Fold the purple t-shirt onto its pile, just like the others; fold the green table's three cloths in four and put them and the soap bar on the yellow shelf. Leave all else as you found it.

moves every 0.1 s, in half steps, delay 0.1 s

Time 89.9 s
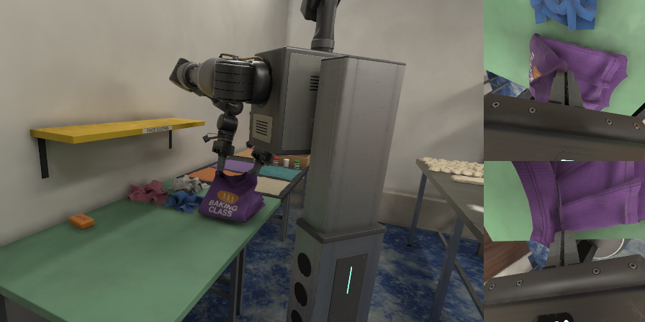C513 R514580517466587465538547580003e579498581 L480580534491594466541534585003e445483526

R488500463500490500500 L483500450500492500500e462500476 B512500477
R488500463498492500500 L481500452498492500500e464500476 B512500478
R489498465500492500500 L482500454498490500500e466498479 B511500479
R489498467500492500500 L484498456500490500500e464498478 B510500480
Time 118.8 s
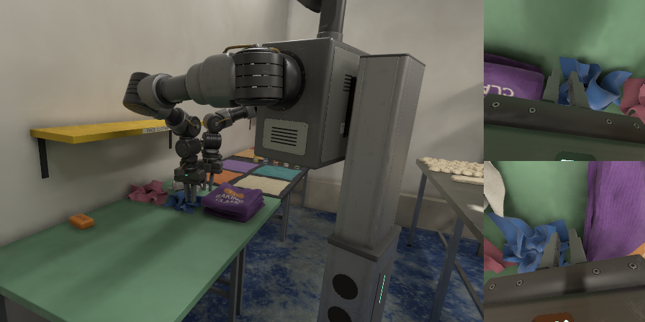C513 R467604540496600491598503481016e523507556 L455604507504600508409500540016e430503454

R500536498 L500538500500502500500e511522507
R502522498 L500522500
R502510500
L500502500
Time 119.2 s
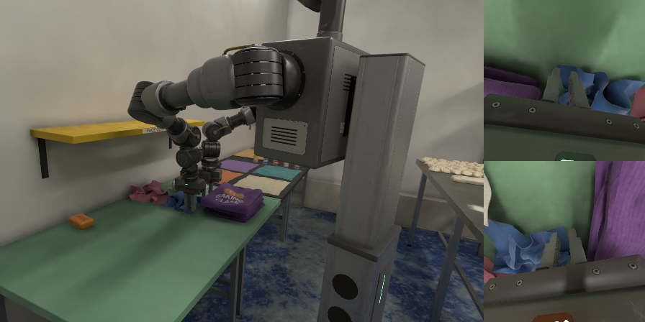C513 R467611540496600493598503481016e522512553 L455612508504600508409500542016e433508455

hold
hold
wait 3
R498500500
hold
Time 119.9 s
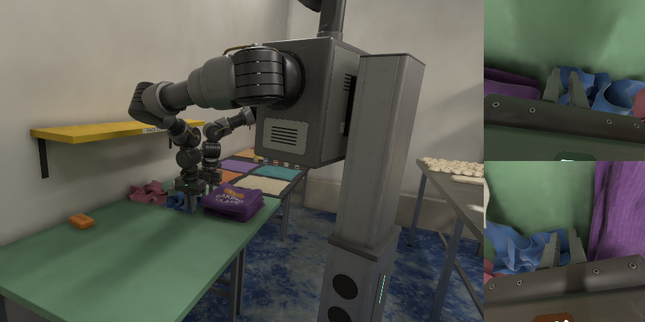C513 R467612540495600493598503481016e523512553 L455612508503600508409500542016e433508455

hold
hold
R492502503500500500510 L498502502500500500511
R483504506 L494506503
R482506504 L492510503
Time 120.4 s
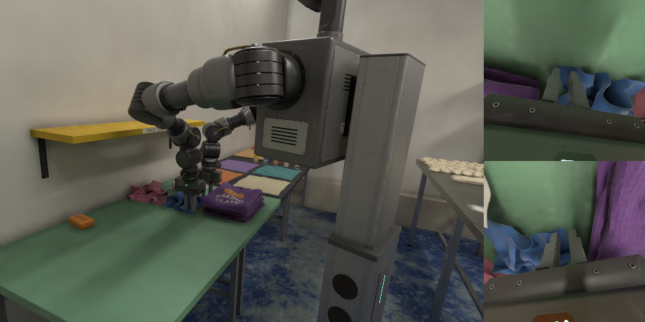C513 R466612540495600493598503481016e522513553 L455612508503600508409500542021e433509455

R486508503 L494510501
R494510501 L498510502
R500510500 L500508500
R500506500 L500506500
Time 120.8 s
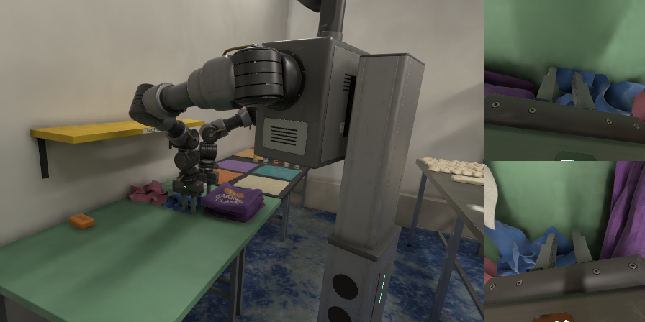C513 R463614541496600493598503481026e519514549 L453614508504600508409500542027e433510456

hold
hold
R500502500500500500497 L500506500500500500497
hold
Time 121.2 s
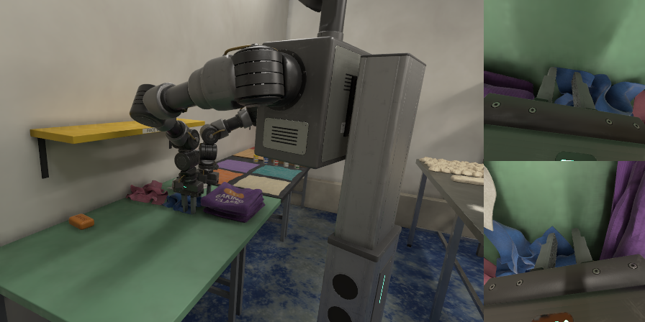C513 R463614541495600493598503481026e519515549 L453614508503600508409500542027e434510456

hold
R500502500498500500497 L500506500500500500497
hold
R500504500500500500497 L500506498500500500497
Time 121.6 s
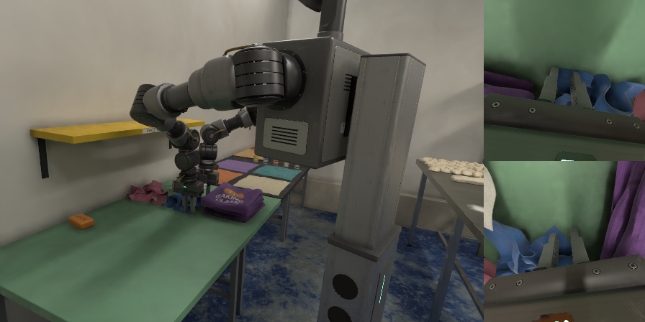C513 R463614541495600493598504481020e520515549 L453614508503600508409500542021e434510456

hold
R500502500500500500497 L500506500500500500497
hold
R500504500500500500497 L500506500500500500497
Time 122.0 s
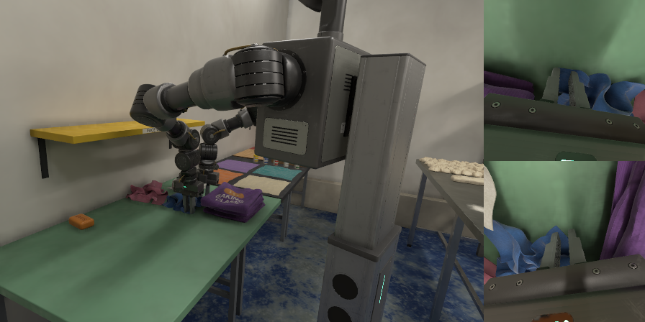C513 R463614541495600493598504481014e520515549 L453614508503600508409499542016e434510456

hold
R500504500498500498497 L500506498500500498497
hold
R500504500500500500497 L500506500500500500497
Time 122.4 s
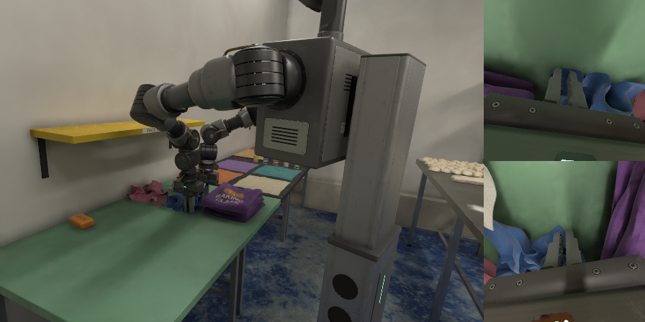C513 R463614541495600492598503481007e520515549 L454614508504600508409500542012e434510456

hold
L500506500500500500497
hold
hold
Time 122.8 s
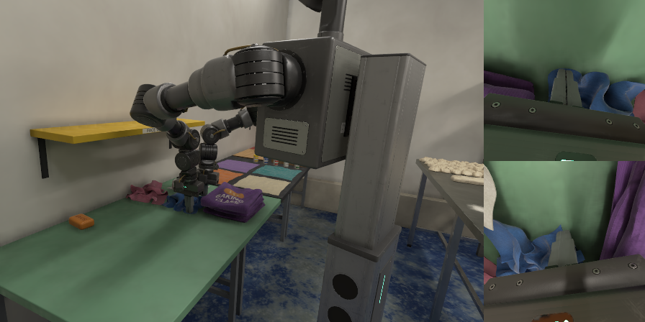C513 R463614541495600493598504481000e520515549 L454614508503600508409499542000e434510456

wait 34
R500492500 L498494498
R500482500 L498484498
R500482502 L500484500
hold
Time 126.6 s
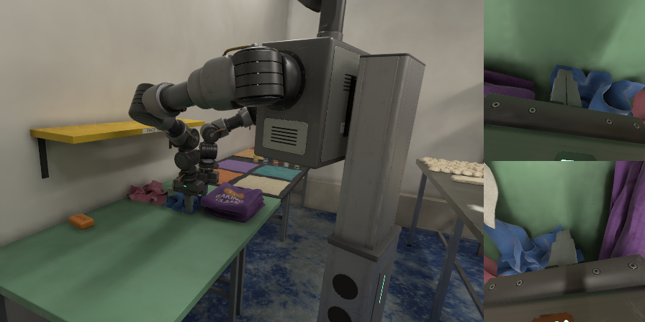C513 R463613541495600493598504482000e520513550 L453613508503600508409500542000e433509455

hold
hold
hold
hold
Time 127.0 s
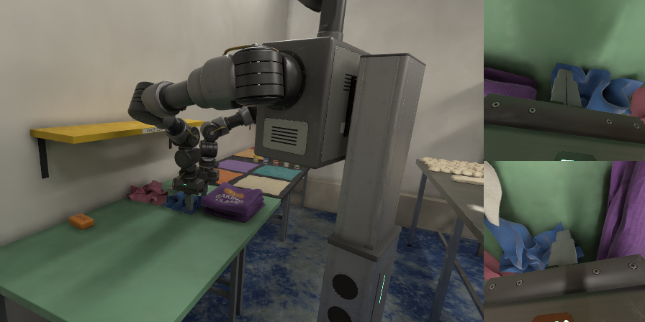C513 R463611541495600493598504481000e520513551 L454612508503600508409500542000e433508455

R500494498500500500530 L500494500500500500530
R500486498 L500486500
R500478500 L500478500
R500476500 L500476500
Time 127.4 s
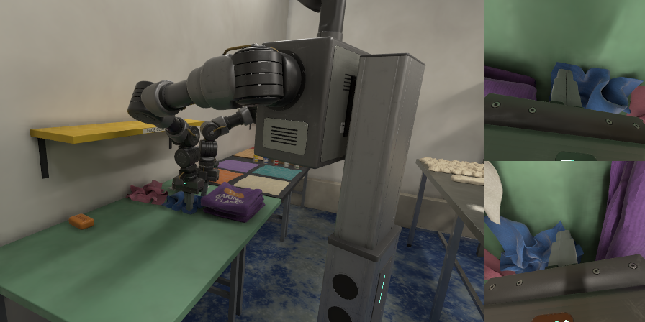C513 R463610541495600493598504481000e520512551 L453610508503600508409500542001e432508455

R500478500e501478508 L500478500
R500484500 L500484500
R500492500
L500498500
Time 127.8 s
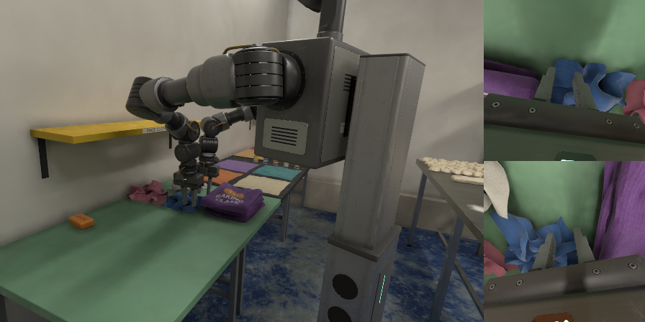C513 R463606541495600493598504481030e521508553 L453606508503600508409500542030e431505455

hold
hold
L498512500496496502497
L496526500494492501497
L496534502492490501500
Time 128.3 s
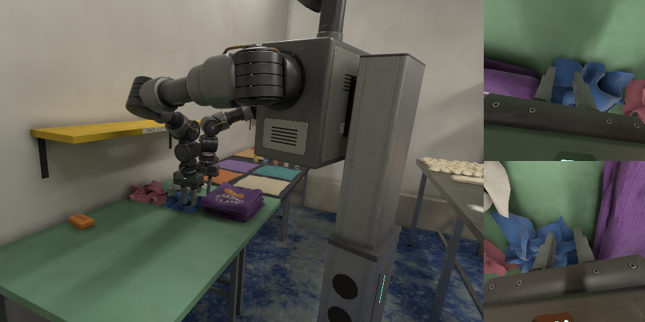C513 R463606541495600493598504481030e521508553 L453607508503600507409500541030e432505455

L494532501492490501500
L496526500
L500516500e509506509
L500512500
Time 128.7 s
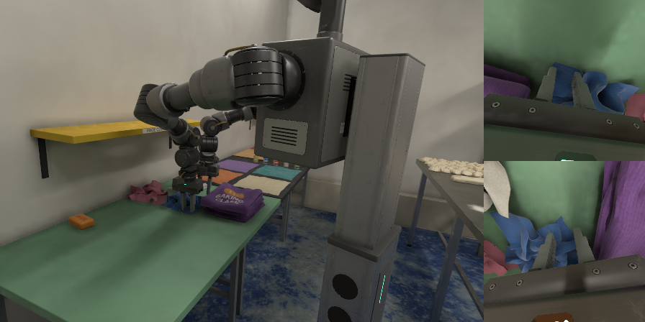C513 R463606541495600493598504481030e521508553 L452613509502600502407501536027e436510458

L500508500
hold
hold
L500506500500500500497
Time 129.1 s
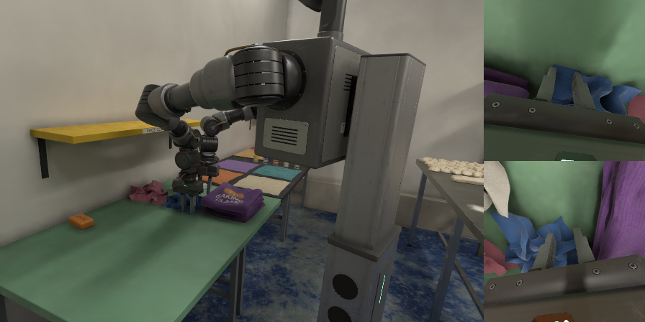C513 R463606541495600493598504481030e520508553 L452614509502600502407501536027e436510459

hold
hold
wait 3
L502506498500500498495
hold
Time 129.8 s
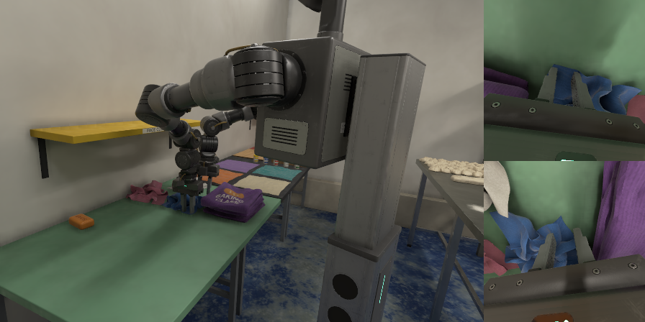C513 R463606541495600493598504481030e520508553 L452614509501600502407500536025e436510459

L502506498500500500495
L502506498498500500497
hold
hold
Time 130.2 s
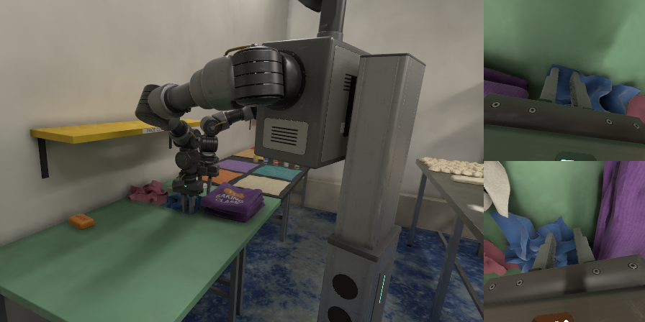C513 R463606541495600493598504481030e520508553 L452614509501600502406500535020e437510459

hold
hold
hold
L502498498
L502490498500502498500
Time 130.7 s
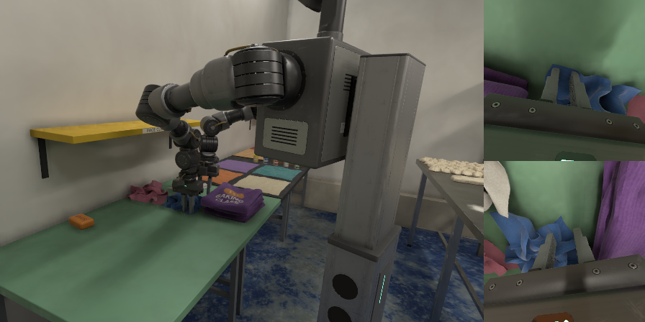C513 R463606541495600493598504481030e521508553 L452614509501600502406500535018e437510459

L500484500502512502500
L502482500502522504500
L504484500499530506500
L504486500499530506500
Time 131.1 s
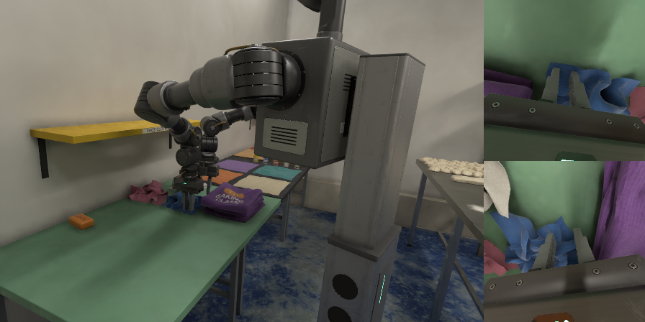C513 R463606541495600493598504481030e521508553 L452611508500600503411499545017e436508459

L506490501499526506500
L504490500500520504500
hold
hold
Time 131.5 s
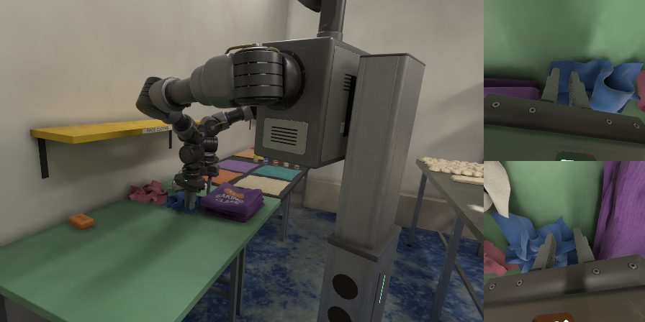C513 R463606541495600493598504481030e521508553 L453609509497600502420496560017e437505461

hold
L500500500500500500527
hold
hold
hold
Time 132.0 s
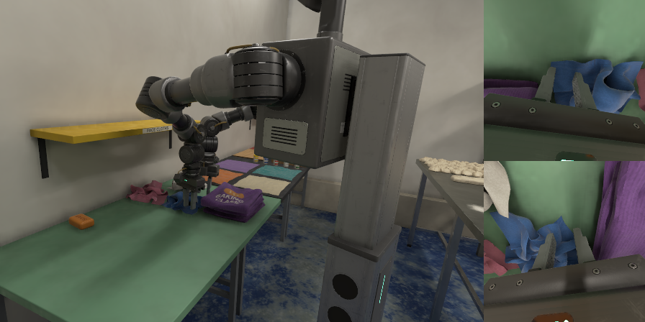C513 R463606541495600493598504481030e521508553 L453609509497600502420496560037e437504461

hold
hold
L504516498
L506528497
L504528496
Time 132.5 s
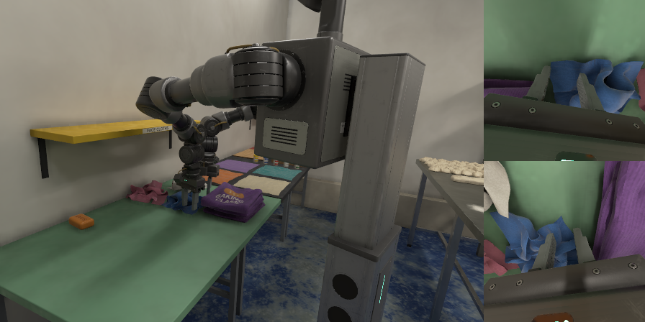C513 R463606541495600493598504481030e521508553 L453610509497600502420496560044e437505461

L502518498
L502512500
L500508500
hold
